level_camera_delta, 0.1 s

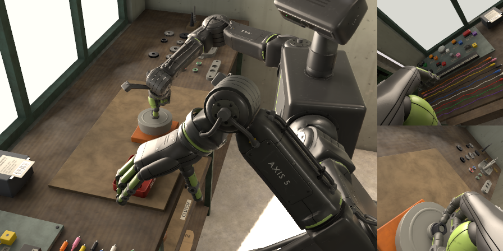R -106 872 1251, 0 100 1, -9 -1 100, 6, tips 18 32 106, 18 62 108, 6 45 63, -11 43 56, -22 42 51. L -38 519 519, 0 100 0, 99 0 -12, 96, tips 15 12 123, 21 -106 124, 4 -106 125, -13 -107 122, -28 -104 102. Base. Camera 976, 1 59 81, 100 -1 0

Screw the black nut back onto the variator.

R500501498500554500494t500508496i502489494m500500500r500500500l501499501 L500500500500500500500 B500500500
